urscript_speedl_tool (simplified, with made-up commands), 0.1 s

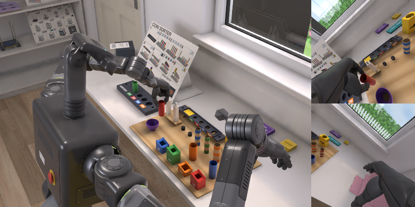R 269 712 739, 0 100 0, 85 0 53, 96, tips 15 -12 123, 21 106 124, 4 106 125, -13 107 122, -28 104 102. L 0 863 1316, 0 100 0, -85 0 -52, 13, tips 15 -26 124, 15 -63 126, 7 -44 65, -10 -42 58, -22 -41 53. Base. Camera 985, -2 55 84, 100 3 0

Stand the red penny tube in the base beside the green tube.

right: speedl(in_tool([0.000, 0.000, 0.000, 0.00, 0.00, 0.00]), a=5)
right: rq_move(0)
right: set_thumb([0.000, 0.000, 0.000])
right: set_index([0.000, 0.000, 0.000])
right: set_middle([0.000, 0.000, 0.000])
right: set_ring([0.000, 0.000, 0.000])
right: set_little([0.000, 0.000, 0.000])
left: speedl(in_tool([-0.240, -0.021, -0.021, 0.00, 0.00, 0.00]), a=5)
left: rq_move(255)
left: set_thumb([0.000, 0.000, 0.000])
left: set_index([0.000, 0.000, 0.000])
left: set_middle([-0.005, -0.005, -0.010])
left: set_ring([0.000, 0.000, 0.000])
left: set_little([0.000, 0.000, 0.000])
set_base([0.000, 0.000, 0.00])
